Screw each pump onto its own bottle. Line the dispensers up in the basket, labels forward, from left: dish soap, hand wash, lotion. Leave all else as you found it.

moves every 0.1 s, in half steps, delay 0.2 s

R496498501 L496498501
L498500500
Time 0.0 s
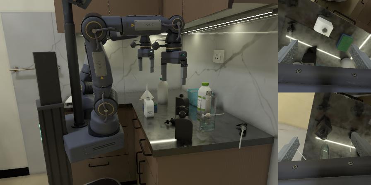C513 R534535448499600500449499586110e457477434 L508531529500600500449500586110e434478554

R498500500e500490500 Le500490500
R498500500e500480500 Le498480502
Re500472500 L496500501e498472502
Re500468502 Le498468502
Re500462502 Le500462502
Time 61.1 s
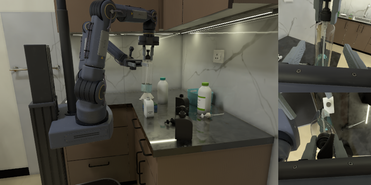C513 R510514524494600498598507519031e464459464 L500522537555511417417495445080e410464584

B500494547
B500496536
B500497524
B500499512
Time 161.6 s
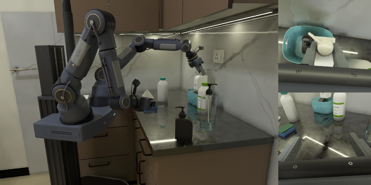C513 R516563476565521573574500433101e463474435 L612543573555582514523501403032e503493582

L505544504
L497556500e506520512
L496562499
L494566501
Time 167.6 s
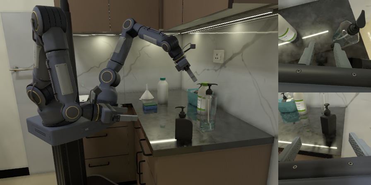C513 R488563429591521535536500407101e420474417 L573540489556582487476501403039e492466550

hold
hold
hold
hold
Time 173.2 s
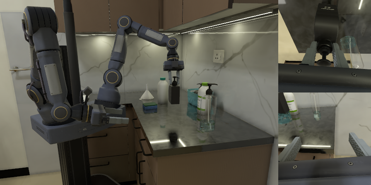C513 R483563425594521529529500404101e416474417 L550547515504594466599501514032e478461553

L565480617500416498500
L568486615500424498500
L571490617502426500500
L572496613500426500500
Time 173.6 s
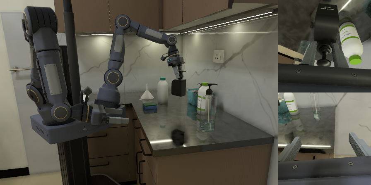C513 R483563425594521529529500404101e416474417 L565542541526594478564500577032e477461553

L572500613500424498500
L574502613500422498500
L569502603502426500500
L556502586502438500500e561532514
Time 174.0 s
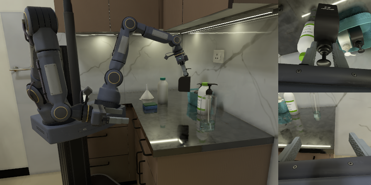C513 R483563425594521529529500404101e416474417 L580542565534594494515501599032e488465554

L535500556502460498500
L513498527500480498500
hold
hold
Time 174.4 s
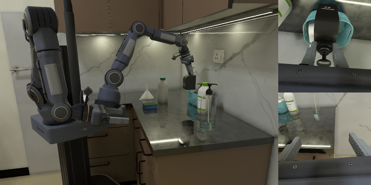C513 R484563425594521529529500404101e416474417 L590543580533594508478500598032e497469556

L498496498
hold
L499496512
L497494536500502500500
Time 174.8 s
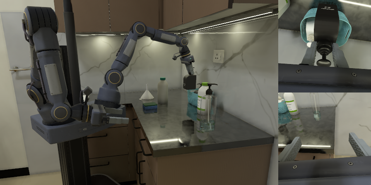C513 R483563425594521529529500404101e416474417 L591543581533594508476500597032e497469556

L498496562
L501496578500504498500
L515498574
L539496554
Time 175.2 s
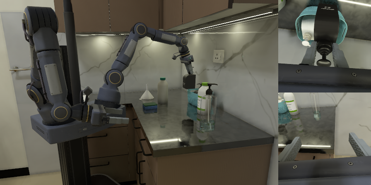C513 R483563425594521529529500404101e417474417 L591543590533594508477500597032e500472559

L561498534
L571500519
L563506512
L545518508
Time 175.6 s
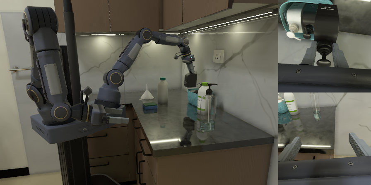C513 R483563425594521529529500404101e417474417 L600543600533594507479500598032e511483563

L526532504
L510542501
L500550500
L496558500
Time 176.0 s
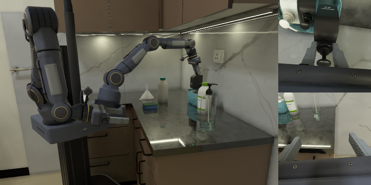C513 R483563425594521529529500404101e416474417 L609549601534594507478500598032e518490565

L496562498
L496562496
L496558496
L496552496
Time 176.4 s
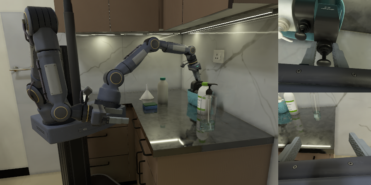C513 R483563425594521529529500404101e416474417 L610561601534594507478500598032e519492565

L496540498
L496528500
L498512500
hold
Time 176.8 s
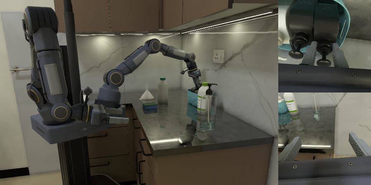C513 R483563425594521529529500404101e416474417 L610572600534594507478500598032e521495566

hold
hold
hold
hold
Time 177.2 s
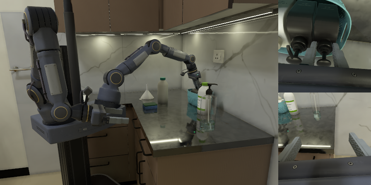C513 R483563425594521529529500404101e416474417 L610573600534594507478500598032e521495566

hold
L496496498
hold
hold
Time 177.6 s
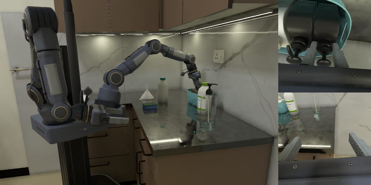C513 R483563425594521529529500404101e416474417 L610573600534594507478500598032e521495566

hold
L498498500500500500510
L498498500500500500507
hold
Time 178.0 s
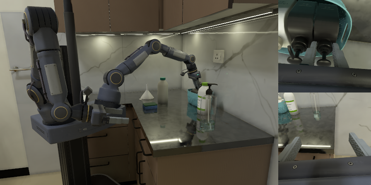C513 R483563425594521529529500404101e416474417 L610573600534594507478500598032e521495566

hold
hold
hold
L492488499
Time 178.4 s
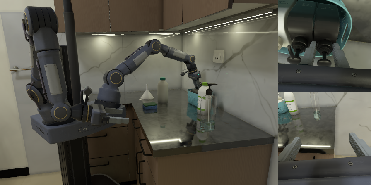C513 R483563425594521529529500404101e416474417 L610573600534594507478500598039e521495566

L486468499
L480446496
L474434496
L470428495
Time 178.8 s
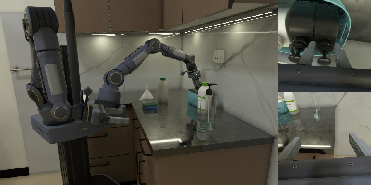C513 R483563425594521529529500404101e416474417 L608569600534594507478500598039e518491565

L466426497
L450428493
L429430491
L410436477
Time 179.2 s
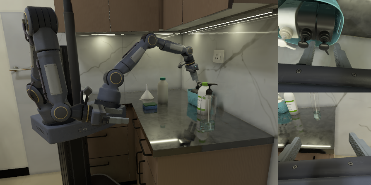C513 R483563425594521529529500404101e416474417 L602555599534594507478500598039e511482563

L403448461
L403460443
L404468437
L411478441
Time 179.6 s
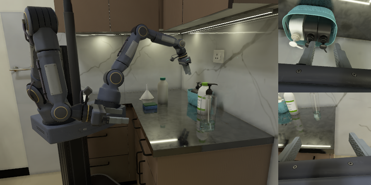C513 R483563425594521529529500404101e417474417 L587545594534594508478500598039e497470559

L422492456
L448502475
L475502490
hold
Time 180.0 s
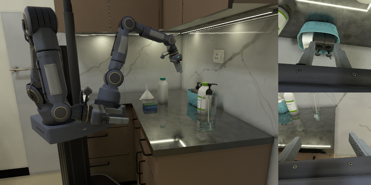C513 R483563425594521529529500404101e417474417 L569540583534594508478500598039e479461553

hold
hold
hold
hold
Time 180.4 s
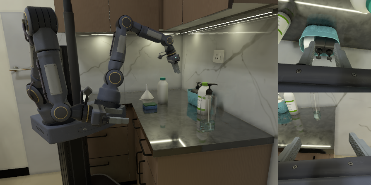C513 R483563425594521529529500404101e417474417 L566541582534594507478500598039e477460553

hold
hold
hold
hold
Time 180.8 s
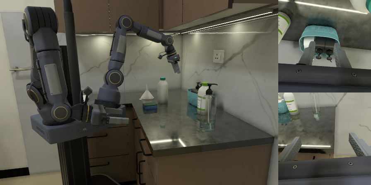C513 R483563425594521529529500404101e417474417 L566541582534594507478500598039e477460553

hold
hold
hold
hold
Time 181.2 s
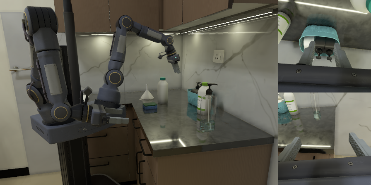C513 R483563425594521529529500404101e417474417 L566541582534594507478500598039e477460553

hold
hold
hold
hold
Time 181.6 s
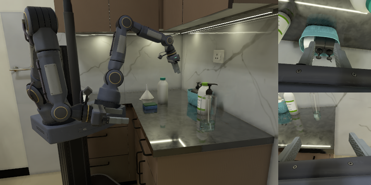C513 R483563425594521529529500404101e417474417 L566541582534594507478500598039e477460553

done
